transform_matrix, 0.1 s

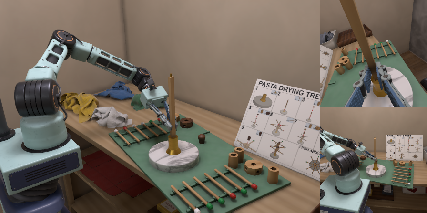R 484 -45 161, -9 -89 -45, -99 10 0, 15. Base. Camera -174 -966 700, 51 77 -38, 82 -57 -5
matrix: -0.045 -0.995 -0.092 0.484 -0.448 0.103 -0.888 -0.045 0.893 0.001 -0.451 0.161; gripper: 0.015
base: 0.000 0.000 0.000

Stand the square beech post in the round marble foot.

matrix: -0.045 -0.995 -0.092 0.484 -0.448 0.103 -0.888 -0.043 0.893 0.001 -0.451 0.160; gripper: 0.038
